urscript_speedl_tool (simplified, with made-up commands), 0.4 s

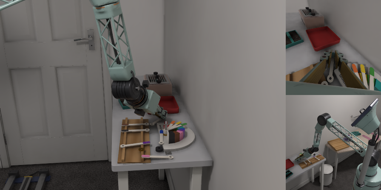R 73 617 1397, 43 62 66, 84 1 -54, 13. Base. Camera 649, -1 35 94, 100 2 0

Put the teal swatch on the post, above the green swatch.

speedl(in_tool([0.028, 0.019, 0.023, -0.51, 0.05, 0.38]), a=5)
rq_move(241)
set_base([0.000, 0.000, 0.000])
